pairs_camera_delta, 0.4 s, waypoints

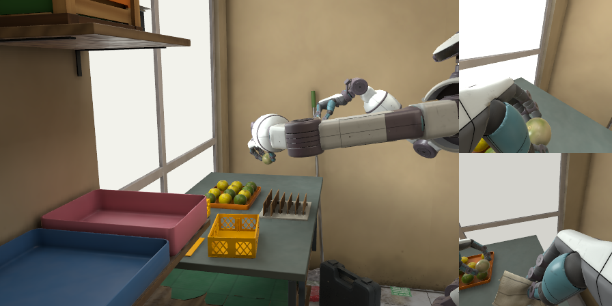R 443 -149 2089, -38 89 -24, -72 -12 68, 0, tips 21 47 154, 34 61 155, 10 62 156. L 175 19 1995, 47 67 58, 67 16 -73, 45, tips 22 -25 153, 34 -90 154, 9 -90 154. Base. Camera 574, -2 -98 -19

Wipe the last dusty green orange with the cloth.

R: position x=+1 y=-1 z=+0 rotation rx=+0.1 ry=+0.0 rz=+0.0 thumb thumb_x=+2 thumb_y=+16 thumb_z=-5 index index_x=-1 index_y=-5 index_z=-2 middle middle_x=-1 middle_y=-8 middle_z=-4 | L: position x=+100 y=-27 z=+25 rotation rx=+9.6 ry=+0.9 rz=-11.3 grip=-14 thumb thumb_x=+1 thumb_y=-11 thumb_z=-2 index index_x=-1 index_y=+6 index_z=-1 middle middle_x=+0 middle_y=+6 middle_z=-1 | base forward=+0 left=+0 turn_left=+0.0
